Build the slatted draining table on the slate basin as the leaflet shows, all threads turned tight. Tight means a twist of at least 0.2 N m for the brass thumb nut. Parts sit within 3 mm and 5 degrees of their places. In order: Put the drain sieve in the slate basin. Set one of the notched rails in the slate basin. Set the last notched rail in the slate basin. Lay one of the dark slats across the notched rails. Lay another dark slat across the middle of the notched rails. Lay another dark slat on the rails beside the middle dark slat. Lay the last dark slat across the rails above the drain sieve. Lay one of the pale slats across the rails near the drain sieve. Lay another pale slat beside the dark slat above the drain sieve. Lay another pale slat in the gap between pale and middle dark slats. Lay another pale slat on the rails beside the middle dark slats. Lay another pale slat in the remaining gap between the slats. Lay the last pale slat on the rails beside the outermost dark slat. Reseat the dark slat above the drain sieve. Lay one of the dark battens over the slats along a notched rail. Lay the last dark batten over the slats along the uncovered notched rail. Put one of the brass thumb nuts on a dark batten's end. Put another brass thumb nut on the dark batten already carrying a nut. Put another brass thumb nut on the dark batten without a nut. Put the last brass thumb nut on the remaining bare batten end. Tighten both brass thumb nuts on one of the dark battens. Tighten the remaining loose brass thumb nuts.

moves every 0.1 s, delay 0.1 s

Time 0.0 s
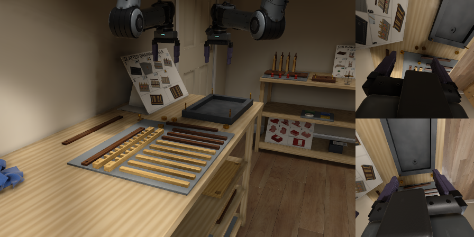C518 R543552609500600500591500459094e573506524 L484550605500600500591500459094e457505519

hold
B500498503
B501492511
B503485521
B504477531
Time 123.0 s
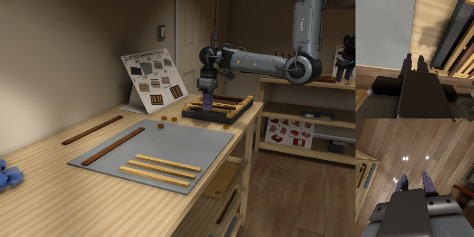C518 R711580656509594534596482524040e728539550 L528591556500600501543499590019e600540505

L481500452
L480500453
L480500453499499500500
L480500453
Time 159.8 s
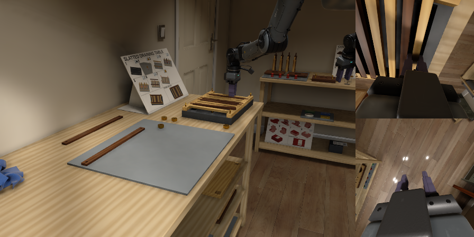C518 R711580656509594534596482524040e728539550 L569603650500600500545500589016e591523567

L500496500
L500490499
L498481496
L495476489
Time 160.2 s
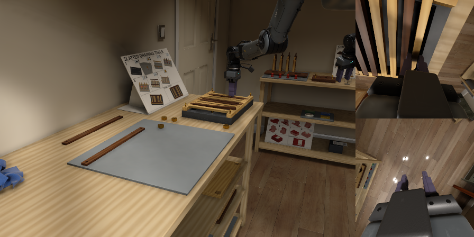C518 R711580656509594534596482523040e728539550 L569599650500600500545500589019e591523566

L489479476
L483486462499501499500
L479493453
L478498451499501499500
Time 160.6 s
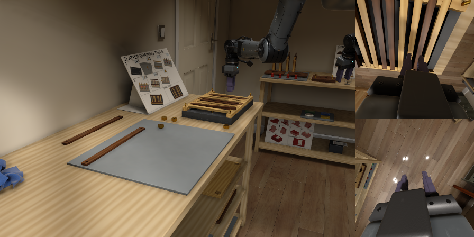C518 R711580656509594534596482524040e728539550 L564591637501600500546499589019e589531555

L478500450498500498500
L478500449498500498500
L478500450499501499500
L479500452499501499500
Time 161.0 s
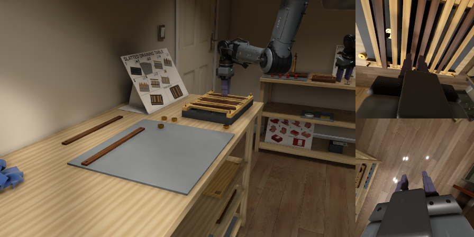C518 R711580656509594534596482524040e728539550 L554590615503600499547500588019e586537536

L482499458
L485499466
L489500477499500499500
L493500487
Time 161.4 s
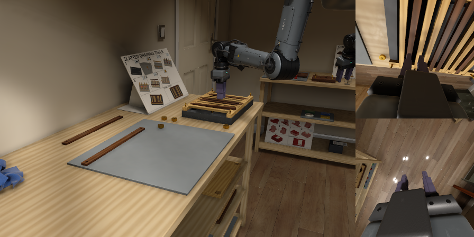C518 R711580656509594534596482524040e728539550 L547590598504600498547500588019e588540522

L497500495
hold
hold
hold
hold
